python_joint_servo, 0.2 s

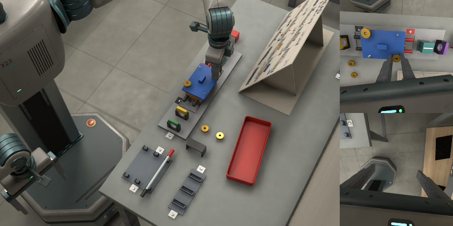R joints 97 50 -81 133 -77 97 -96, 436 -221 1025, 0 0 -100, 0 -100 0, 128. L joints 98 75 -96 114 93 -91 63, 496 459 954, 0 0 -100, -40 92 0, 24. Torso joints 676. Base. Camera 1054 -260 2198, -39 34 -86, 72 69 -5
right.servo_j([1.696, 0.879, -1.414, 2.319, -1.339, 1.701, -1.679])
right.gripper.move(0.128)
left.servo_j([1.713, 1.311, -1.676, 1.994, 1.616, -1.583, 1.091])
left.gripper.move(0.024)
torso.move(0.676)
base.move(0.000, 0.000, 0.000)

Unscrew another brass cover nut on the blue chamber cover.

left.servo_j([1.702, 1.311, -1.664, 1.993, 1.614, -1.586, 1.754])
left.gripper.move(0.013)
